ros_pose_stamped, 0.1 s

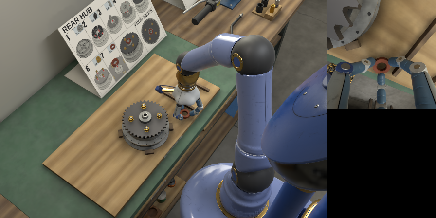R 391 -144 37, 0 0 -100, 5 -100 0, 32, tips 0 -23 147, 21 12 146, -21 12 146. Camera -63 538 1157, 37 -46 -80, -77 -63 0
pose: {position: {x: 0.3913, y: -0.1443, z: 0.0373}, orientation: {x: 1.000, y: 0.026, z: -0.002, w: 0.002}}
gripper: {position: 0.0318}
thumb: {thumb_x: 0.0000, thumb_y: -0.0230, thumb_z: 0.1465}
index: {index_x: 0.0208, index_y: 0.0123, index_z: 0.1460}
middle: {middle_x: -0.0213, middle_y: 0.0119, middle_z: 0.1460}

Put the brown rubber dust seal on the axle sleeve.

pose: {position: {x: 0.3923, y: -0.1430, z: 0.0685}, orientation: {x: 1.000, y: 0.026, z: -0.002, w: 0.002}}
gripper: {position: 0.0171}
thumb: {thumb_x: 0.0000, thumb_y: -0.0175, thumb_z: 0.1446}
index: {index_x: 0.0142, index_y: 0.0085, index_z: 0.1436}
middle: {middle_x: -0.0142, middle_y: 0.0086, middle_z: 0.1436}
